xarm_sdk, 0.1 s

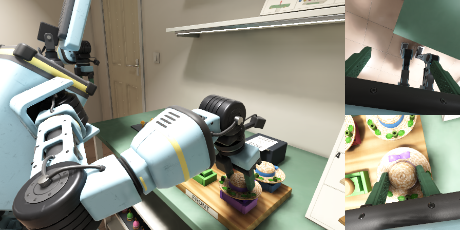R 333 -671 95, 43 -8 -90, -16 -99 1, 50. L 366 215 205, 0 0 -100, 0 -100 0, 110. Base. Camera -104 -849 407, 69 65 -31, 68 -73 0
right.set_servo_cartesian([333.1, -670.8, 95.5, 179.5, -25.7, -9.1])
right.set_gripper_position(388)
left.set_servo_cartesian([366.0, 214.8, 205.2, 180.0, 0.0, 0.0])
left.set_gripper_position(850)
base.move(0.0, 0.0, 0.0)

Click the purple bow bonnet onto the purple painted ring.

right.set_servo_cartesian([333.1, -670.9, 87.0, 179.6, -25.7, -9.1])
right.set_gripper_position(311)
